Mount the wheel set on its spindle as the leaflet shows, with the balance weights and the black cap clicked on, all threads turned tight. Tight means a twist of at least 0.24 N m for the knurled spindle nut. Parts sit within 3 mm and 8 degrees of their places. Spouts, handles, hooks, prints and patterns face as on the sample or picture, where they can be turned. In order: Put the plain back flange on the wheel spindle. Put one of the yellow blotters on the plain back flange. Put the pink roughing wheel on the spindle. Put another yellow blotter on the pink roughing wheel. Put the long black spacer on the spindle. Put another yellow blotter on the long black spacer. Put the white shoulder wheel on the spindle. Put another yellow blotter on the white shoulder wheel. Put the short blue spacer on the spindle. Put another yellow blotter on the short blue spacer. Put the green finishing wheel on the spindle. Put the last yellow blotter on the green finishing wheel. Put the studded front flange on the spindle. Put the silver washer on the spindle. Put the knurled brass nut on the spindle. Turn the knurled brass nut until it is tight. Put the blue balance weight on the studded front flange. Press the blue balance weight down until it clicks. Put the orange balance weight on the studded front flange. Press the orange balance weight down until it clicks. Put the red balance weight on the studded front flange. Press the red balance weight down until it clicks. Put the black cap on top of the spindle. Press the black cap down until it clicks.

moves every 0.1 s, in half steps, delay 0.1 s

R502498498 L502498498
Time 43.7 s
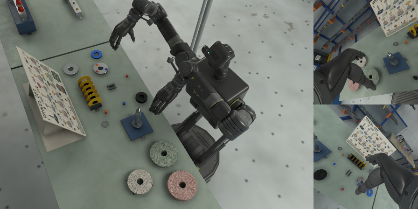C555 R486778535500600500421500439096t515488623i521606624m504606625r487607622l472604602e530781603 L536787451500600500579500561096t515512623i521394624m504394625r487393622l472396602e601747401

R502494498 L502494498
R504484498e506486502 L504484500e490500499
R504468500e511468507 L504470500e486494497
R504456500500500502500e515450509 L504458500500500502500e486484499
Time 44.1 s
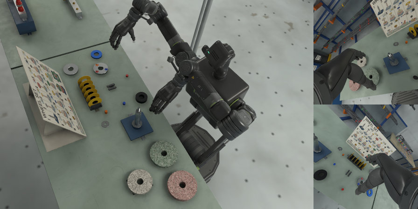C555 R486776535500600500421500439096t515488623i521606624m504606625r487607622l472604602e531777604 L536784451500600500579500561096t515512623i521394624m504394625r487393622l472396602e600746400

R504448500e517438507 L504450498e490476501
R502442498e520432506 L502442498e490472505
R500446498e514438505 L500446498e494470505
R500452498e512444505 L500454498e494468505
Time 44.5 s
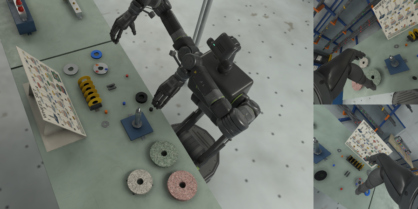C555 R486765535499600500421499439096t515488623i521606624m504606625r487607622l472604602e535764605 L536773451499600500579501561096t515512623i521394624m504394625r487393622l472396602e599741401

R500456498e508448505 L500458498e496468504
R500454496e508446505 L500454498e496466504
R500450496e508442503 L500452496e496466504
R500452496e506446502 L500454496e496466504
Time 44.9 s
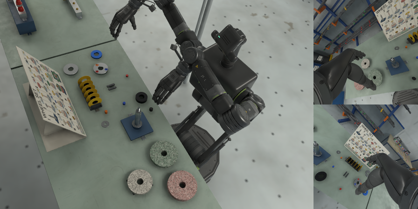C555 R486756535499600500421499439096t515488623i521606624m504606625r487607622l472604602e537753606 L536765451499600500579501561096t515512623i521394624m504394625r487393622l472396602e599734401

R500454496e506450502 L500456496e494468503
R500456496e504454502 L500458498e494468503
R500456498e504452502 L500458498e494468503
R500456498e502454502 L500458496e492468503
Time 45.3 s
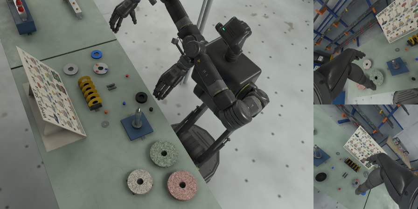C555 R486747535499600500421499439096t515488623i521606624m504606625r487607622l472604602e538742606 L536756451499600500579501561096t515512623i521394624m504394625r487393622l472396602e598728401

R500454496e502450502 L500454496e490468501
R500452496500500498500e502448500 L500452496e488470503
R500454496e500452500 L500456498500500498500e486474503
R500464498e498466502 L500468498e484480501
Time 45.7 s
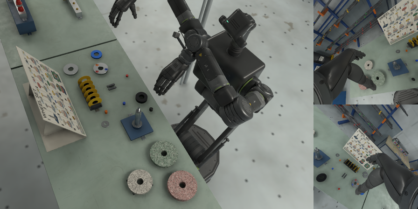C555 R486739535500600500421500439096t515488623i521606624m504606625r487607622l472604602e538732606 L536747451500600500579500561096t515512623i521394624m504394625r487393622l472396602e596722401

R500476498e496478504 L500478498e484490499
Le488502499
hold
hold
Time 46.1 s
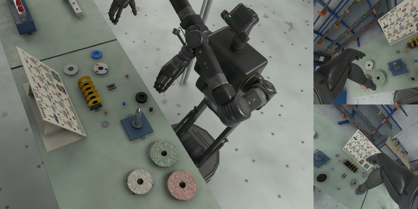C555 R485736535500600500421500439096t515488623i521606624m504606625r487607622l472604602e538730607 L535745450500600500579500561096t515512623i521394624m504394625r487393622l472396602e594722401

hold
hold
hold
B502499493
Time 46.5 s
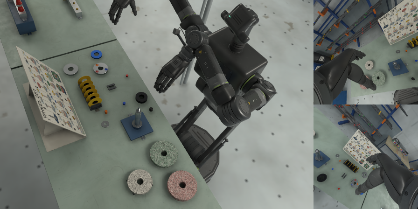C555 R486736535500600500421500439096t515488623i521606624m504606625r487607622l472604602e538729607 L536745451500600500579500561096t515512623i521394624m504394625r487393622l472396602e594722401

B506498477
B511496458
B513495447
B513495449
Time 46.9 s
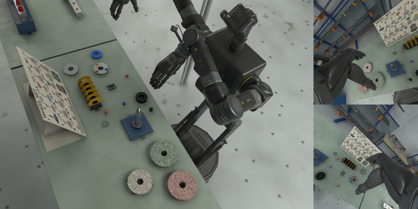C555 R487736547500600500415500447096t515488623i521606624m504606625r487607622l472604602e545729613 L528745458500600500585500553096t515512623i521394624m504394625r487393622l472396602e580722402

B509496463
B505498482
hold
hold
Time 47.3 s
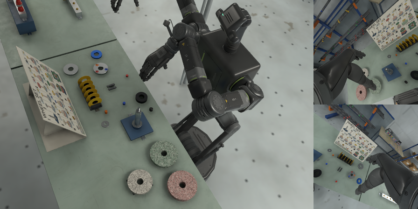C555 R486736555500600499412500453096t515488623i521606624m504606625r487607622l472604602e551729616 L521745463501600500588500547096t515512623i521394624m504394625r487393622l472396602e571722404

hold
hold
hold
hold
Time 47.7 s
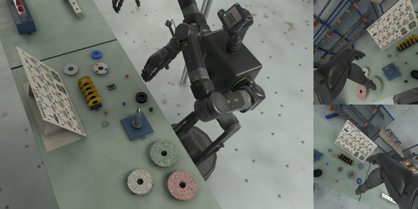C555 R487736554500600500412500453096t515488623i521606624m504606625r487607622l472604602e551729616 L523745463500600500588500547096t515512623i521394624m504394625r487393622l472396602e572722404

L500498498
hold
hold
hold
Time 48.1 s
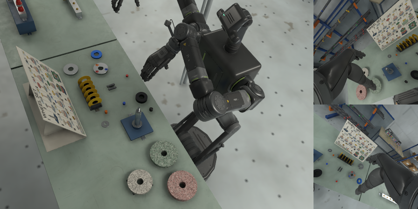C555 R487736554500600500412500453096t515488623i521606624m504606625r487607622l472604602e551729616 L522745463500600500588500547096t515512623i521394624m504394625r487393622l472396602e572722404

L507510485504494498500e511496489
L512522471508486499500e526492472
L520536451514476497500e542490455
L525544440518472497500e553490446
